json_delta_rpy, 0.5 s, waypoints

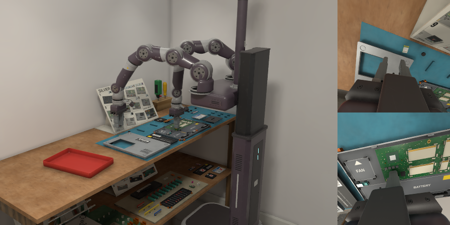R 333 31 28, -1 -1 -100, -1 -100 1, 0. L 519 352 91, 1 0 -100, 15 -99 0, 34. Base. Camera -928 1764 785, 58 -76 -30, -80 -61 0

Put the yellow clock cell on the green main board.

{"right": {"position": {"x": 1.2, "y": -1.9, "z": 15.7}, "rotation": {"roll": -0.1, "pitch": 0.1, "yaw": 0.0}}, "left": {"position": {"x": 20.8, "y": -31.1, "z": -25.8}, "rotation": {"roll": 0.0, "pitch": 0.1, "yaw": 0.0}}, "base": {"forward": 0.1, "left": -0.1, "turn_left": 0.0}}
